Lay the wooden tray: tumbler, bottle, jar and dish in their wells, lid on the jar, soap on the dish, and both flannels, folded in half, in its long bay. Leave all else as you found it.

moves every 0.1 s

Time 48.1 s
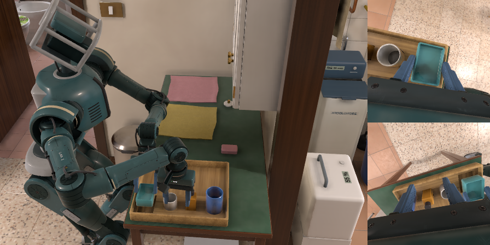C536 R488741474500600500402500520058e419697446 L460760501495582443401500510058e465732606

hold
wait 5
L500501500
L500503500
L500505499
L500505498
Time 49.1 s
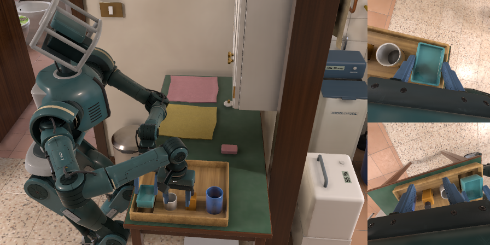C536 R488741474500600500402500520058e419697446 L460761501495582443400500510058e465733606

L499505498500500501500
L499505498
L499505498
L500505499
L500505500
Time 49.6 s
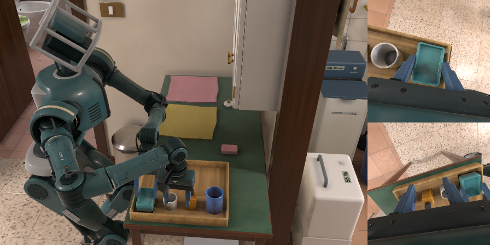C536 R488741474500600500402500520058e419697446 L460764500494582443400500510058e464734605

L500505500
L500505500
L500506500
L500506500
L500505500
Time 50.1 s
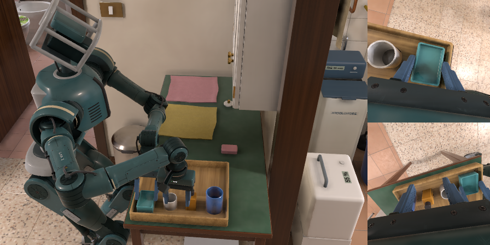C536 R488741474500600500402500520058e419697446 L460768500494582443400500510058e464736605

L500505500
L500506500
L500505500500500500514
L501502500500500500504
L502501500
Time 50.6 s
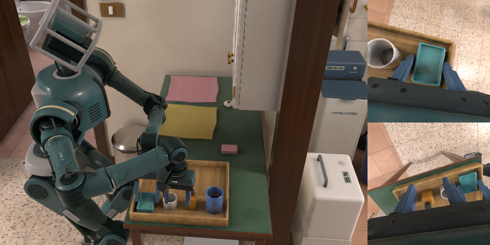C536 R488741474500600500402500520058e419697446 L460770500494582443400500510062e463737606

hold
hold
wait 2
L500489503
L502480507
L507479517501498501500
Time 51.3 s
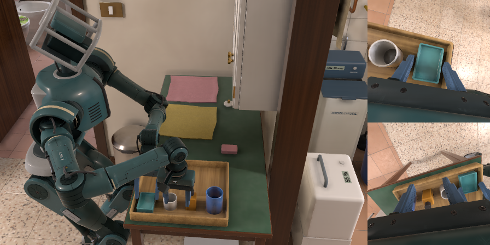C536 R488741474500600500402500520058e419697446 L460765501494582443400500510062e465735607

L513486528502495501500
L522493540503492501500e509502533
R500500500 L527499550504489502500
L530502556504488503500
L531503557504488502473
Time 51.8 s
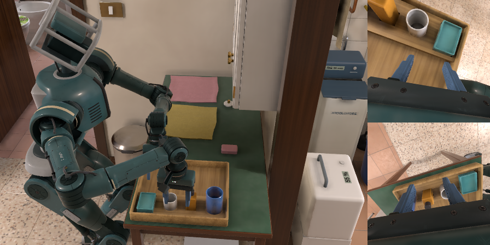C536 R488741474500600500402500520058e419697446 L471762524500585447400496494062e469735625

L531503557504488502500
L530502558504488502500
L531502558504487502500
L531503557504487502500
L531503557504487501500
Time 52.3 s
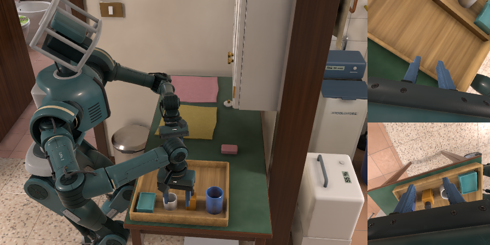C536 R488741474500600500402500520058e419697446 L488763555509588454405494471035e467734651

L531502558504488501500
L530502557503488501500
L530502557503487501500
L531501557503487500500
L531501557502487500500
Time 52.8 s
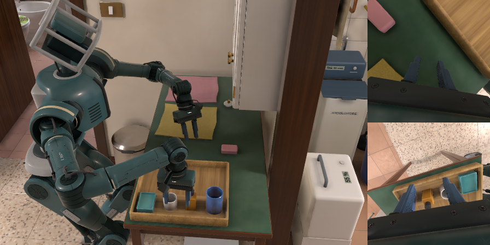C536 R488741474500600500402500520058e419697446 L504764586518591462414495449035e459730672

L531502557502487500500
L531502558502487500500
L531501558502487500500
L531501557502487500500
L531501557501487499500
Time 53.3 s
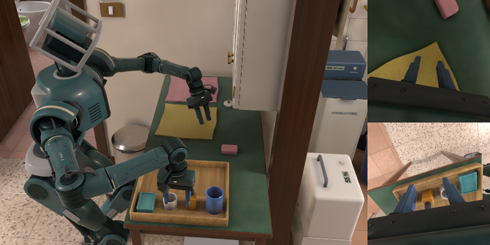C536 R488741474500600500402500520058e419697446 L520765617526592470429497430035e451725684

L531501557501487499500
L531501557501487499500
L531501557501487498500
L531501557500487498500
L531501557500487498500
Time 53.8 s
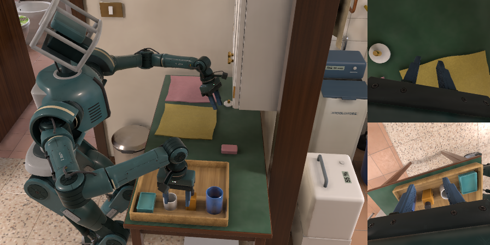C536 R488741474500600500402500520058e419697446 L536765648534591477447499415035e448722688

L528501552500488498500
L525501546501489498500
L519500535501491499500
L513500524500494499500
L507500512
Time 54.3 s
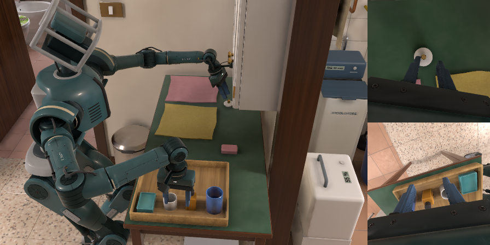C536 R488741474500600500402500520058e419697446 L547766670539591484463499407035e451721686

hold
hold
hold
hold
hold
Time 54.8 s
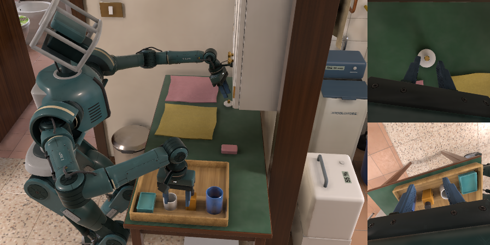C536 R488741474500600500402500520058e419697446 L547766671540590484464500407035e451721686

L501506501
L503512502
L504517501
L505517500
L505515498
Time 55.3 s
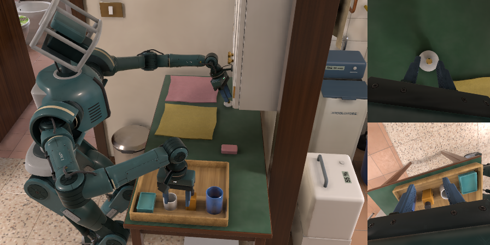C536 R488741474500600500402500520058e419697446 L549772671540590484463500407035e452723684

L504511498
L503506499
L501502500
hold
L500500500500500500465
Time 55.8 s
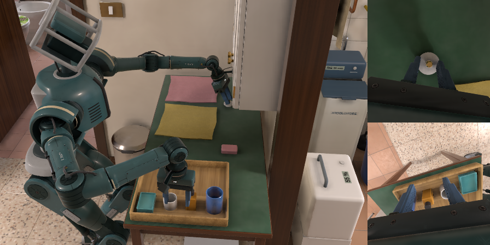C536 R488741474500600500402500520058e419697446 L550775671540590484463500407035e453724682

hold
L500500500
hold
hold
hold
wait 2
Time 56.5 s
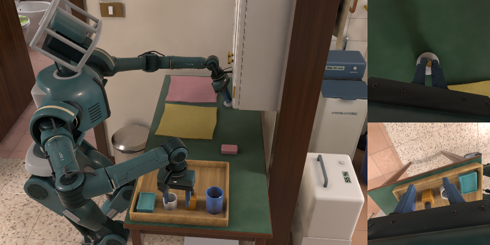C536 R488741474500600500402500520058e419697446 L550775671540590484463500407013e453724682

L499489499
L495480495
L485479484
L473485471
L466489460
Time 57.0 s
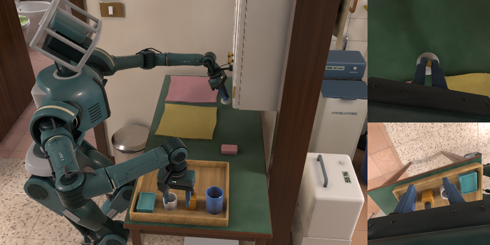C536 R488741474500600500402500520058e419697446 L544767665540590485464500407013e448722687

L463491451500500500500
L464492446
L467491443
L470491442
L472491441
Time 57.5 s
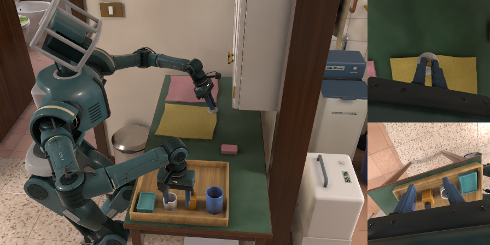C536 R488741474500600500402500520058e419697446 L527762636540590485464501407013e445722690

L474490441
L476490440
L477490440
L479490439
L481490439
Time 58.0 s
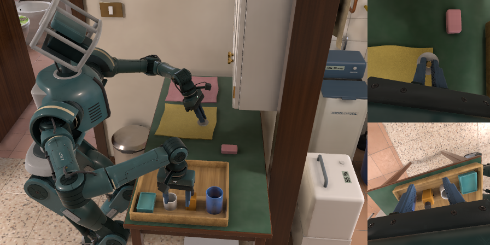C536 R488741474500600500402500520058e419697446 L514757604540590485464500407013e457726676

L482489439
L483489438
L485490438
L488490437
L490490437
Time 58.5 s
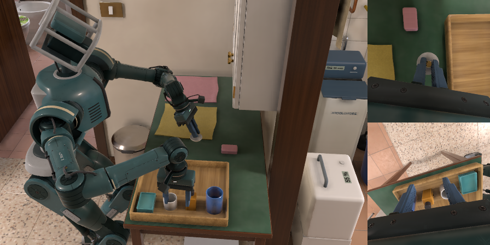C536 R488741474500600500402500520058e419697446 L506752571540590485464500407013e471727648

L492489436
L495489437499500500500
L500490441
L505491448
L507493461
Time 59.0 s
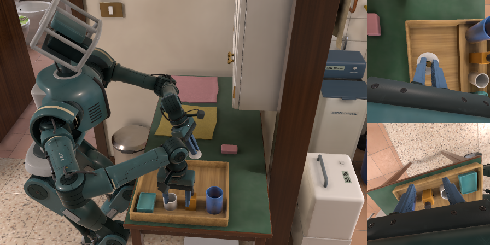C536 R488741474500600500402500520058e419697446 L506746539540591485464500407013e474720618

L506496473
L504498487
hold
hold
hold
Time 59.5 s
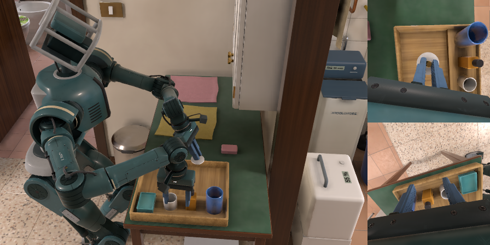C536 R488741474500600500402500520058e419697446 L507745532540590484464500407013e473717611

L500500500 B499500500
B493495500
B482487500
B471478500
B465474500
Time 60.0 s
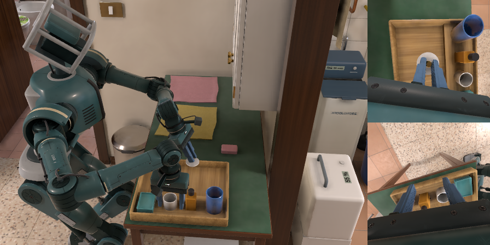C536 R481741470500600500402500520058e412697442 L500745528540590484464500407013e465717607

B467475500
B474481500
B487490500
B496495500
B500492500
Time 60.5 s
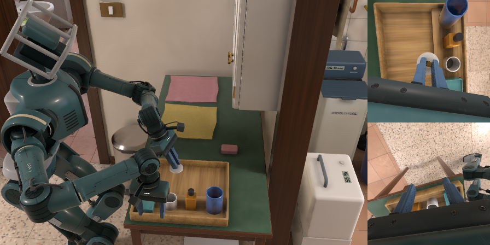C536 R469741462500600500402500520058e399697434 L488745520540590484464500407013e453717599

B498484500
B495475499
B493470499
B493469499
B494471500
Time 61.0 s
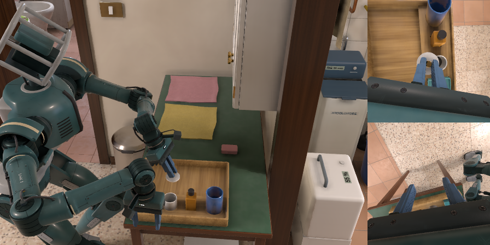C536 R465741449500600500402500520058e395697422 L484745507540590484463500407013e450717587

B495475500
B496482500
B498491500
hold
hold
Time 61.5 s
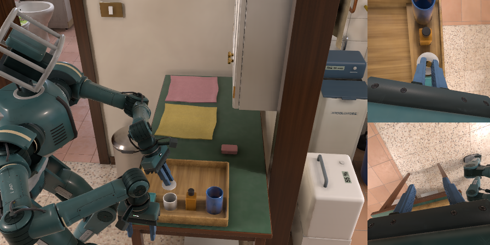C536 R463741442500600500402500520058e393697414 L482745500540590484463500407013e447717579

hold
hold
L500502500
L500510499
L500519498
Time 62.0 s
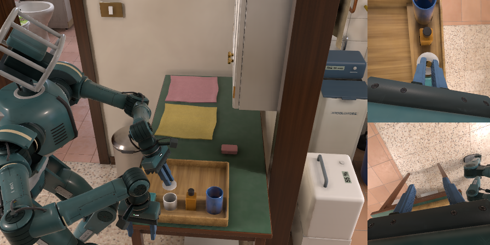C536 R463741442500600500402500520058e393697415 L482747500540590484463500407013e447718580

L500523497
L500521498
L499513499
hold
hold
L500500500
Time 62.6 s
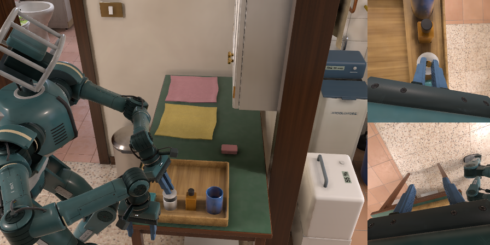C536 R463741442500600500402500520058e393697414 L482755499540590484463500407013e446722580

L500502500
L500504500500500501500
L500506500
L500506500
L500506500
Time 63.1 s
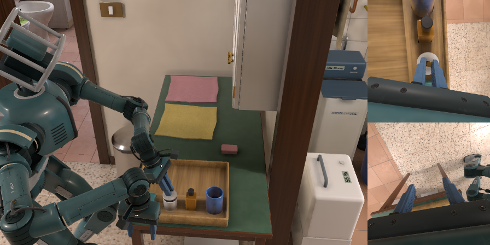C536 R463741442500600500402500520058e393697414 L482757499539591484463499407013e446723580

L500506500
L500506500
L500505500
L500504500500499500514
L500503500500499500510
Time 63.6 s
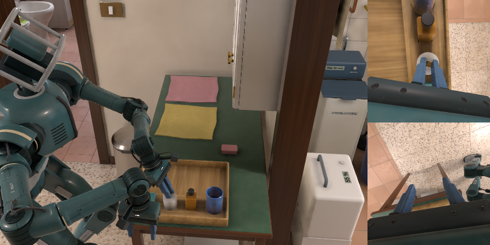C536 R463741442500600500402500520058e393697414 L482760499539591484464500407016e446724580

hold
hold
hold
hold
L499490500
R501500501500499500510 L497480502
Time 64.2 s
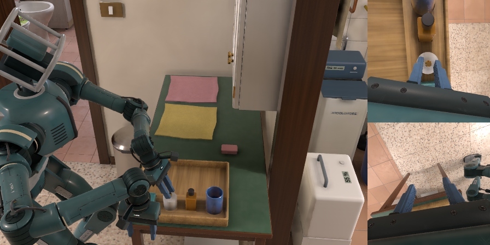C536 R463741442500600500402500520058e393697414 L481758499539591484464499407023e446724580

R505500504499496499500 L496475508500501501500
R511499510498492498500 L497478516501500503500
R523498521497483495500 L497484529503500506500
R533498530495475493500 L497489541504500508500
R540498536493470493500 L498492551504500509500
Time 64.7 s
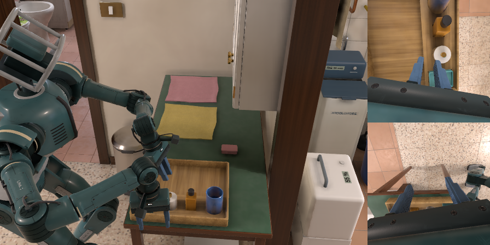C536 R474740452509600495401508490068e401697418 L479749513531594488464500407023e449720588

R544497539491467492500 L497493555504500510500e506492543
R545497540490466492500 L496493556505500511500e506479548
R544496540489466493500 L496493557505500511500e504469549
R544496540487467494500 L496492557505500511500e499471549
R544496539486468494500 L496492555505500511500e495475545
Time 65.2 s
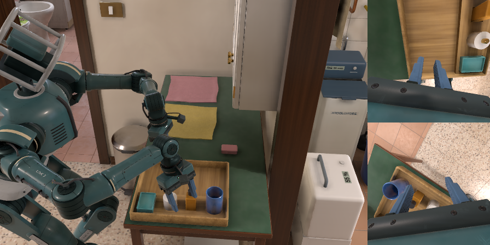C536 R497739474527595486427511433068e420694434 L477744543513599495464500407023e450710613

R540497535487471495500 L497493550504500510500e493477539
R534497530488476496500 L497494543504500509500e492482532
R526497523491482497500 L498495532503500507500e494484523
R518498515493488498500 L499497522502500505500e495489515
R509499507496493499500 L500498512
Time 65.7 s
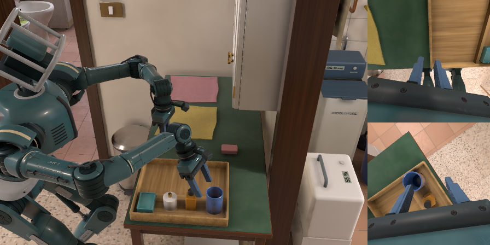C536 R511738487537591481455500411068e431693450 L476742561500600499464500407023e446701628

L500499504501500501500
hold
R500501499
L500500500
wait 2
R500501499
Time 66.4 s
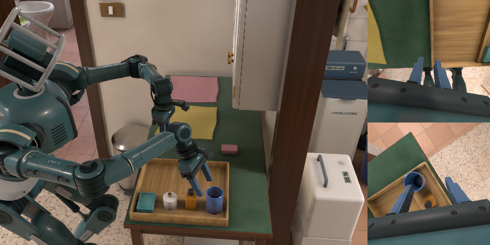C536 R511738487538591481456500410068e431692451 L476742561500600500464500407023e446701629

hold
hold
hold
B500502503
B502507511
B503514522
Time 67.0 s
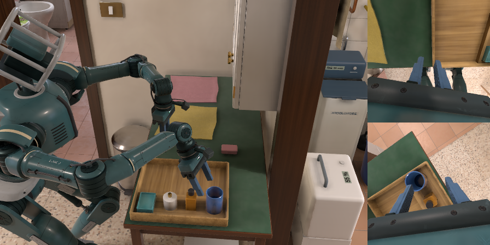C536 R512738489538591482457500410068e432692453 L476741563500600500465500406023e445701631

R500500502500500500500 B505521533
B505527542
B506531549
B506533554
B507534555
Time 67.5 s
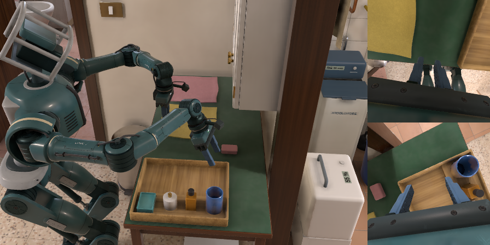C536 R523738529540591488472500404068e450692480 L475742596500600500481500402023e434701658

B507533553
B506530549
B505526542
B504521533
B503514522
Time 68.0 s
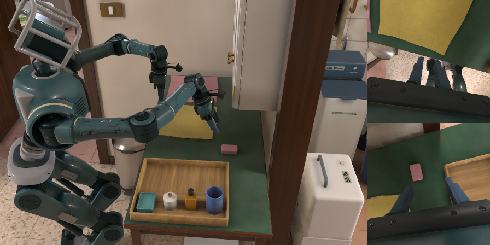C536 R527738573542591495488500401068e463692512 L468742631500600500497500400023e418701685

B501506510
hold
hold
hold
hold
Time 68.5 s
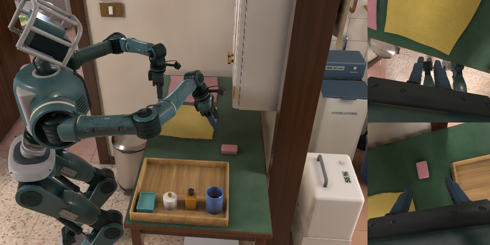C536 R527738577542591496490500401068e464692515 L467742634500600500499500400023e416701687

hold
hold
R504510502
R509522504
R514536506
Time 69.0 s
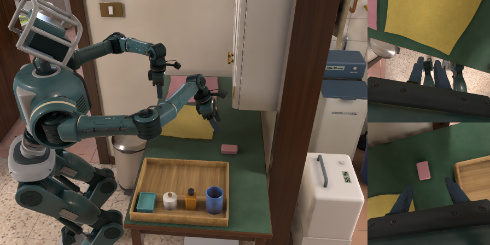C536 R529744578542591496490500401068e464694517 L467742634500600500499500400023e416701687

R518545507
R519548508
R518545508
R514535506
R510524504
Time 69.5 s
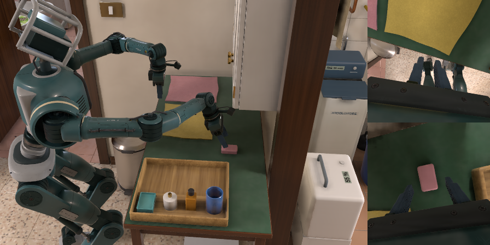C536 R538766582542591496490500401068e465706528 L467742634500600500499500400023e416701687

R505512502
hold
R500501500
hold
R501501500
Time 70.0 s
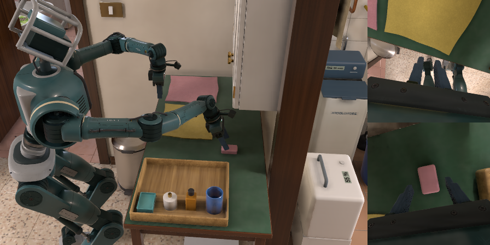C536 R539768582542591496490500401068e464708530 L467742634500600500499500400023e416701687

R504507500
R507514500500501500500
R508517500
R507515500
R504509500
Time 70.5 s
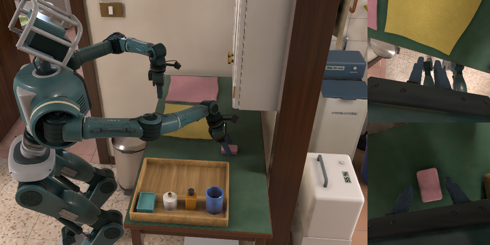C536 R542775582542591495489500401068e463712535 L467742634500600500499500400023e416701687

hold
hold
R500500500500501500460
R500500500500501500460
R500500500500500500460
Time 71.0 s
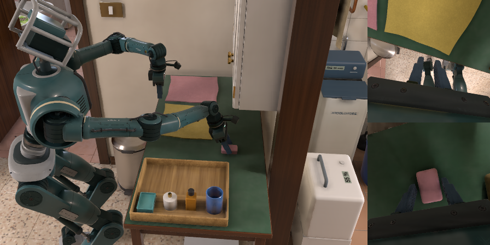C536 R542775582542591495488500401049e463712536 L467742634500600500499500400023e416701687

R500500500500500500460
R500500500500500500460
R500500500500500500490
R500500500500500500490
R500500500500500500490
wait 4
R499490500
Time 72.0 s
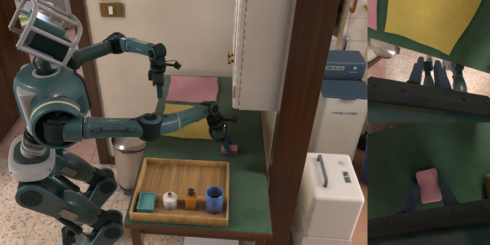C536 R542775582542591495488500401043e463712536 L467742634500600500499500400023e416701687

R495479499501503500500
R484472496502510502500
R471472492502516504500
R459473485502522505500
R449476477503526505500
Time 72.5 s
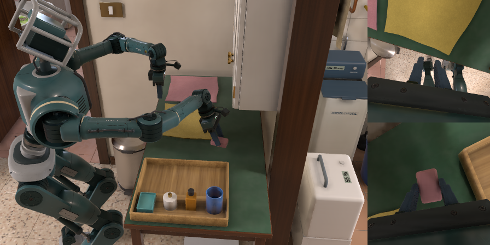C536 R528761577535593488463502407043e465704525 L467742634500600500499500400023e416701687

R446481469502526504500
R446485464501524504500
R447489461501523504500
R448492459500523503500
R449495457499522503500
